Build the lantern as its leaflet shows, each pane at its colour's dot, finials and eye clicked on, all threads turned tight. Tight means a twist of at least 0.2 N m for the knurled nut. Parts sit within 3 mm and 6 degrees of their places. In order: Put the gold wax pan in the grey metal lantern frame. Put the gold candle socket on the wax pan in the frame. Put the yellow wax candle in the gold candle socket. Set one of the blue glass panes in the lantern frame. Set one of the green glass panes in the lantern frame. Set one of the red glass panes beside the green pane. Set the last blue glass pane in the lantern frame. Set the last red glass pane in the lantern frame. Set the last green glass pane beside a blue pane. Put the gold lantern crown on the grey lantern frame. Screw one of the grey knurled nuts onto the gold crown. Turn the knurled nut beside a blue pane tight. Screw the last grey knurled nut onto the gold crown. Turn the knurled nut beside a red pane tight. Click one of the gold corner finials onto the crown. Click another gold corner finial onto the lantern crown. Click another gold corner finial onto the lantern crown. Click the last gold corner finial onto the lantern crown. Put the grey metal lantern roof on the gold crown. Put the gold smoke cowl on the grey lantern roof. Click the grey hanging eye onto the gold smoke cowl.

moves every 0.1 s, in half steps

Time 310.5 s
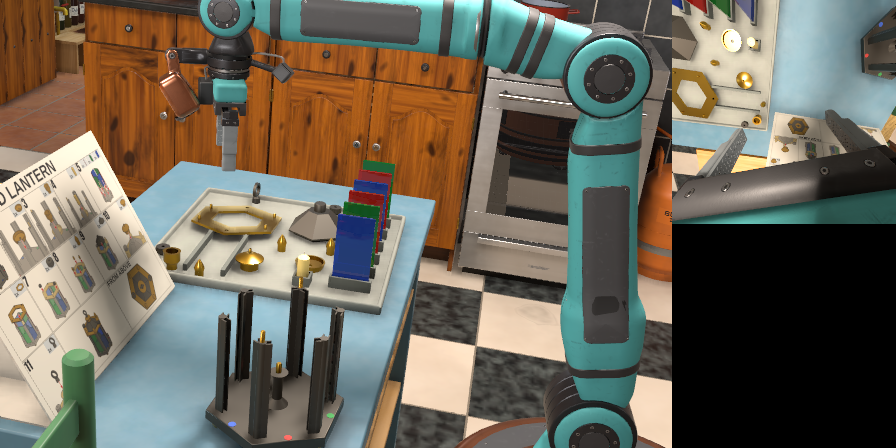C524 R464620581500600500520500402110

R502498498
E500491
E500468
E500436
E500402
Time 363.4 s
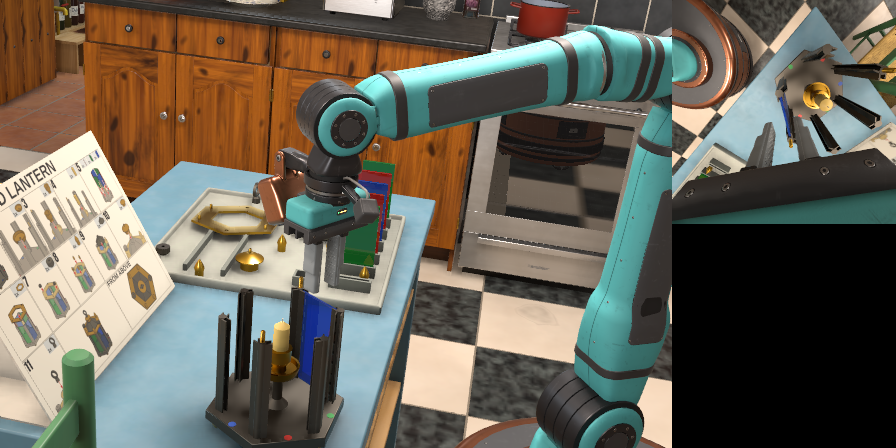C524 R505639514500600500430500429027

R516422585500486500500
R521452612500482500500
R525482631500478500500
R524498638500476500500
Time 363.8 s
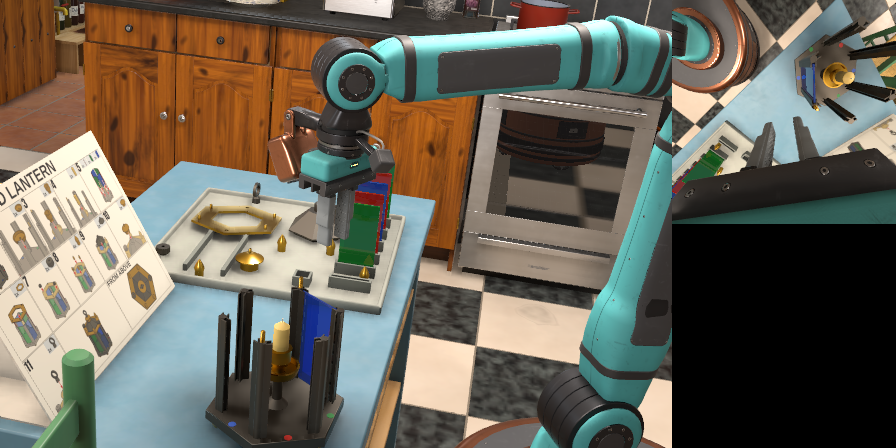C524 R508629533500600499438499421027

R525506639502476499500
R524510639503476500500
R525510641503476500500
R525510641503476501500
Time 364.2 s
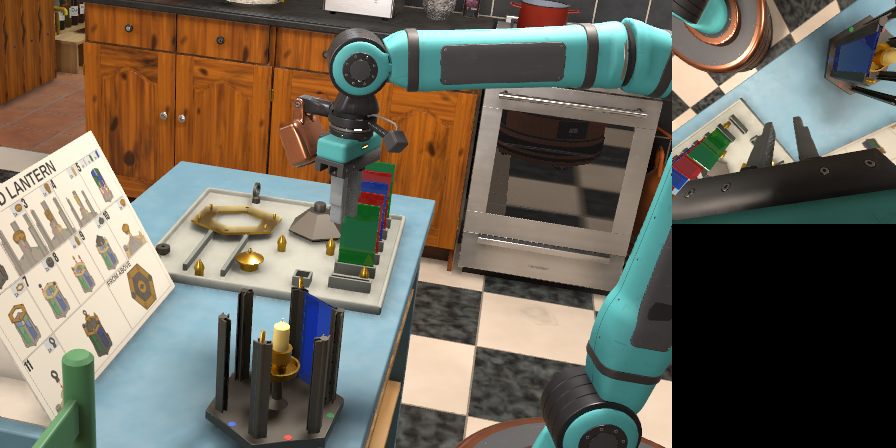C524 R512631556500600499450499413027

R526510641503476501500
R524510640503476501500
R526508639503476501500
R525510640502476499500
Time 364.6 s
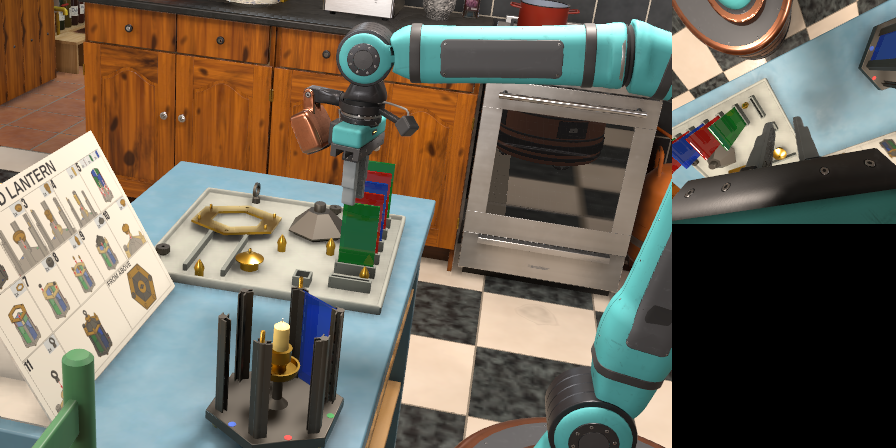C524 R516632579500600499463499407027

R525510641502476499500
R524514641502476499500
R524524638502476499500
R524536628502476499500
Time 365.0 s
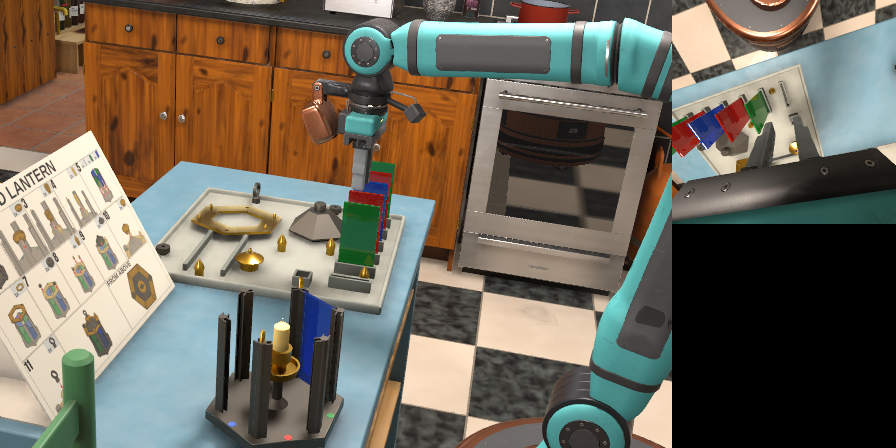C524 R520635602500600499476499403027

R520548600502482499500
R513554567502488502500
R507548535
R503536516
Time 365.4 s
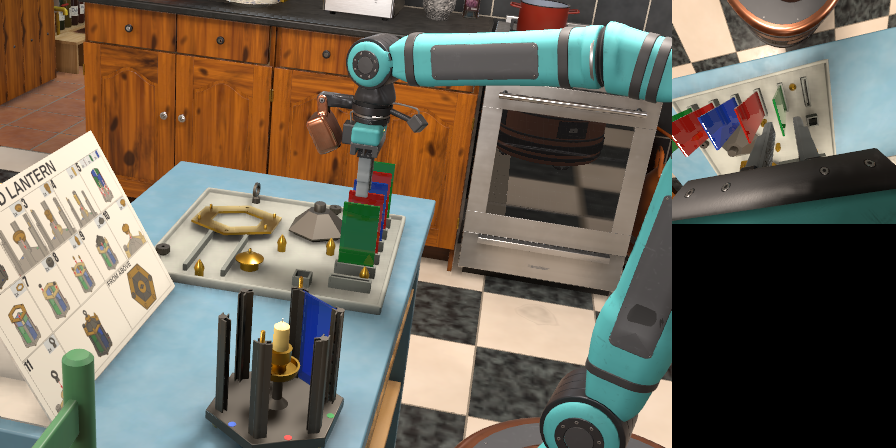C524 R522644613500600499483499402027

R503522506502498500500
R502512502
hold
hold
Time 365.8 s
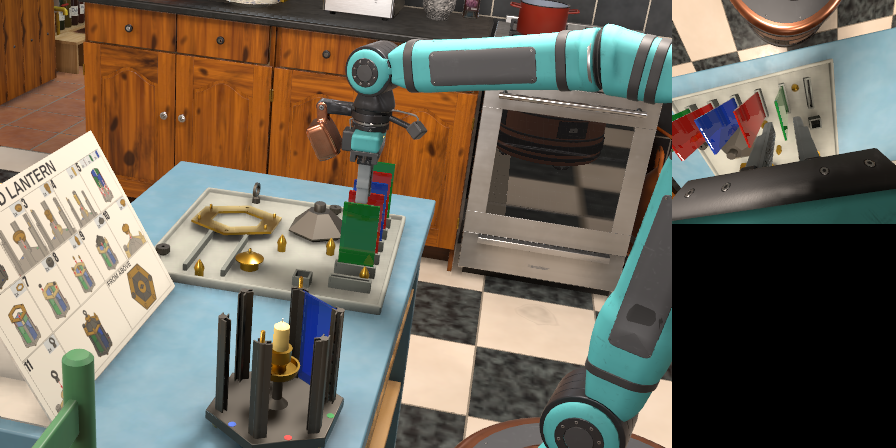C524 R522646614500600500483500401027

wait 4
R502498498
hold
hold
hold
R502504498
R501512496
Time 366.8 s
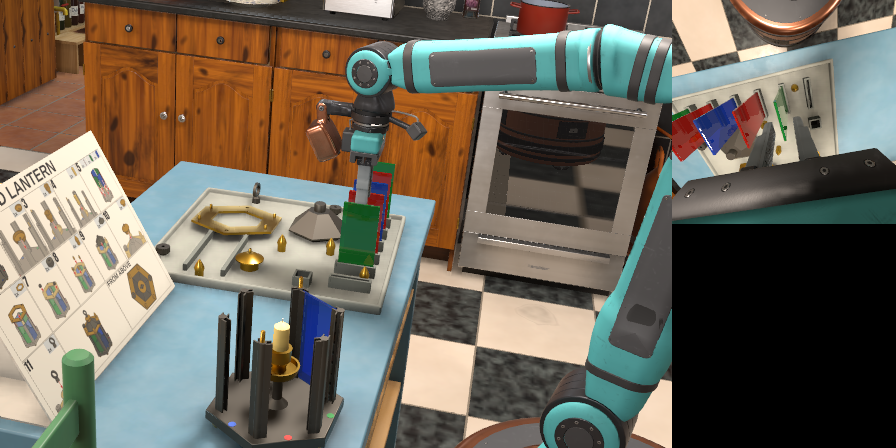C524 R522647614500600500483500401027

R501526496
R502536498
R502542500
R502542500
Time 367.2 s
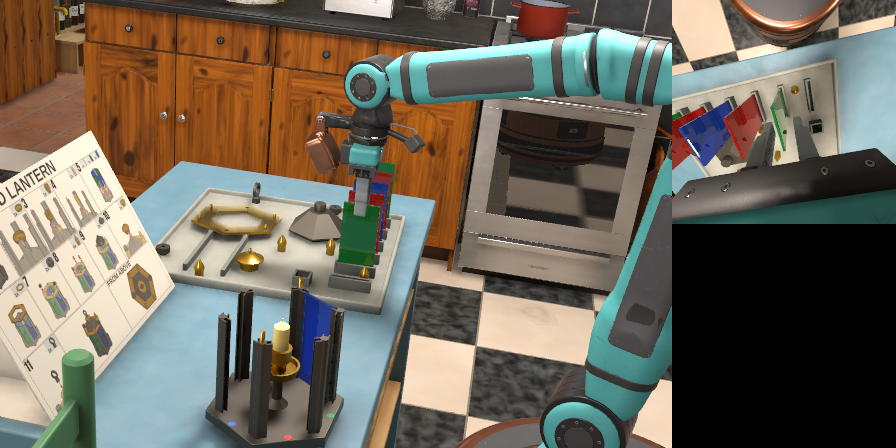C524 R522653613500600500483500401027

R502536500
R502526500
R502514500
R502508498
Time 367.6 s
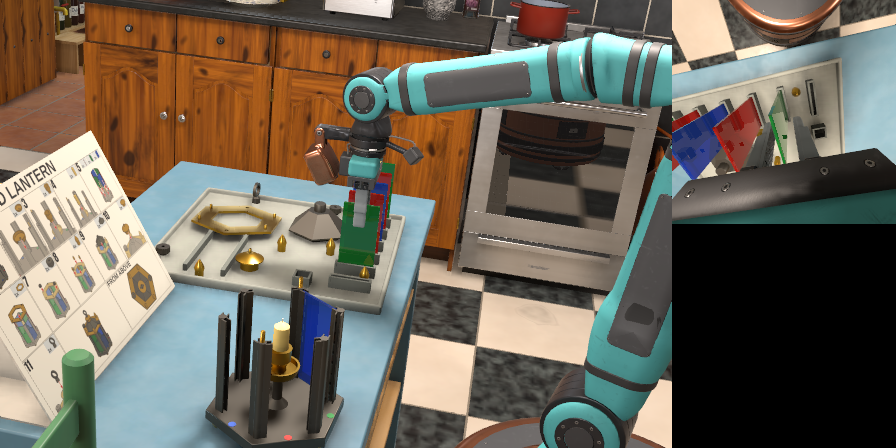C524 R522657613500600500483500401027

hold
hold
R502498500
R502498500500500500473
hold
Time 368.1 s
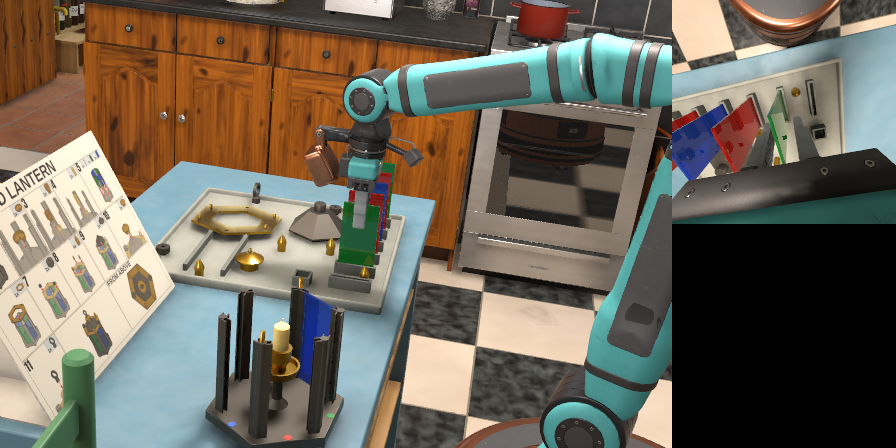C524 R522658613500600500483500401016

hold
hold
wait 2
R502478500
R502456500
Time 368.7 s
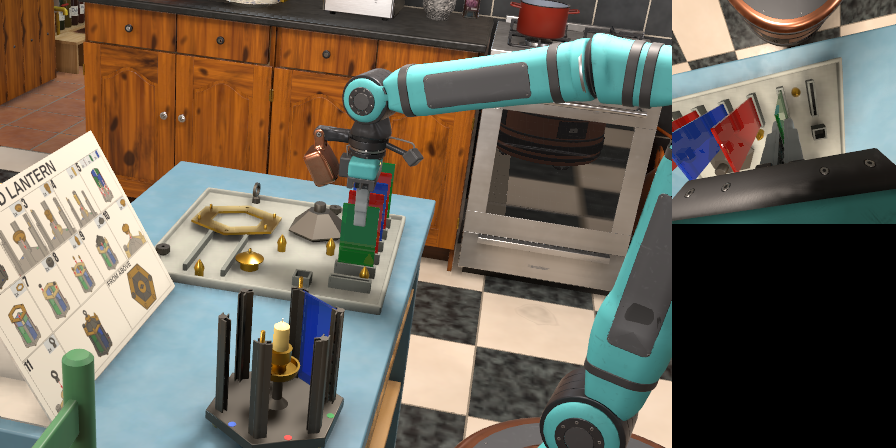C524 R522657613500600500483500401004

R502426498
R501406492500496500500
R488396467500488500500
R478398439500476500500
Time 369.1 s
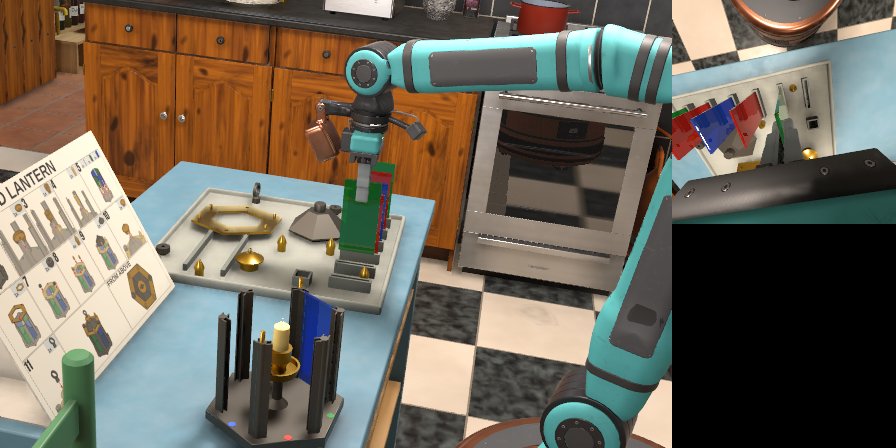C524 R521644612500600500485500401004

R464416408500464500500
R456434388500456500500
R451450376500452500500
R450458373498452500500
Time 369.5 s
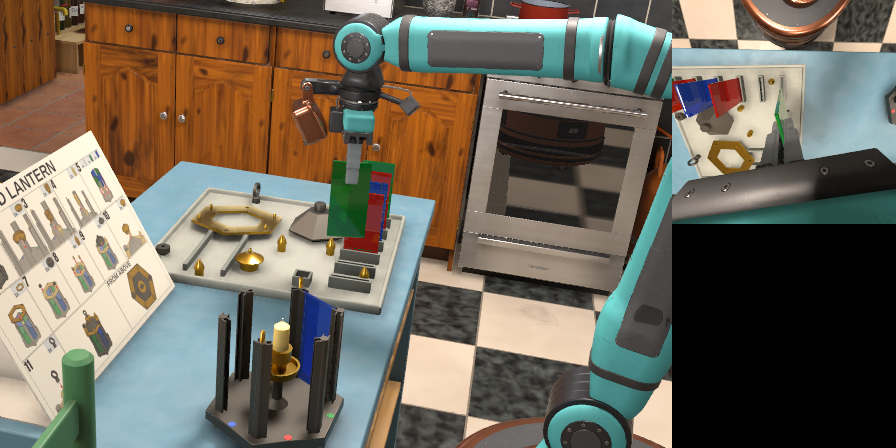C524 R514632595500600501508501400004

R449464371498450500500
R449464371498450500500
R450464369498450502500
R448464371497450501500
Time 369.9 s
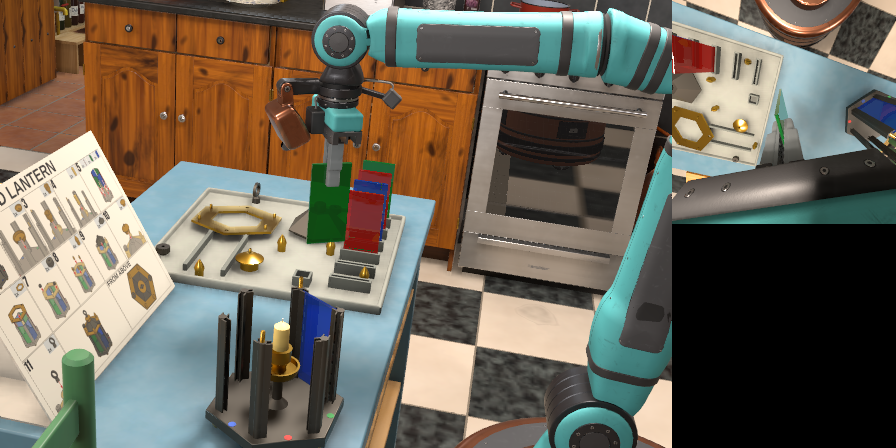C524 R505626574500600501536501407004

R450464371497450501500
R448464371498450499500
R448464369498450499500
R447464371498450499500
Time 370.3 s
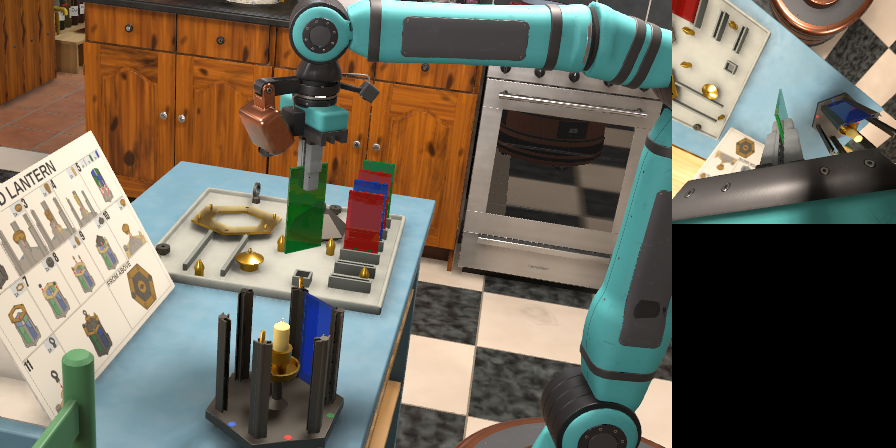C524 R496620552500600501561501421004

R449464371497450500500
R450464371497448500500
R448464370499448501500
R447466370500450500500
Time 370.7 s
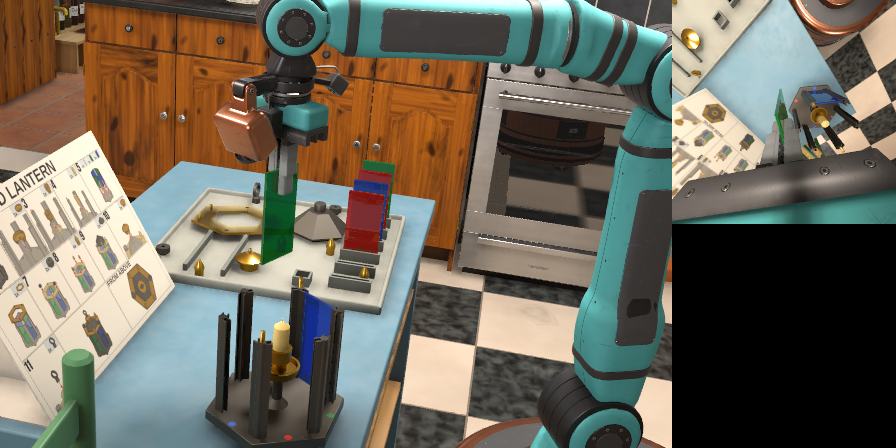C524 R488614531500600501582500443004

R447472369500450500500
R450482374497450499500
R459502397497460499500
R472522427498472501500
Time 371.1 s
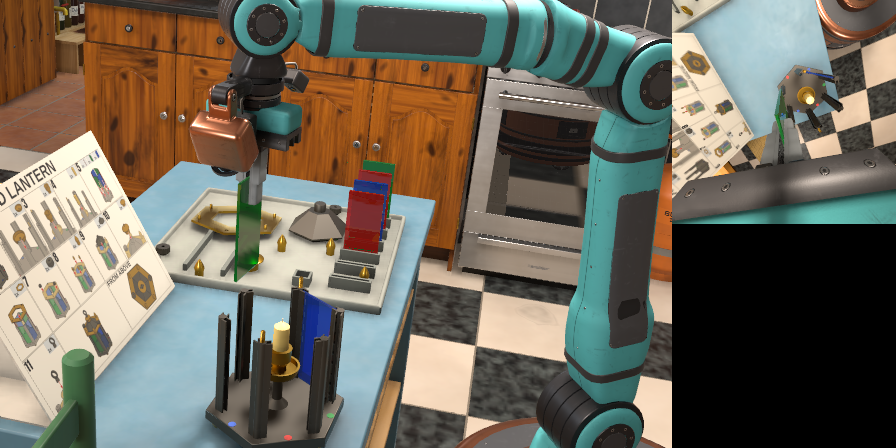C524 R479610510500600501595500467004

R484532459498484501500
R494528481
R498520494
hold
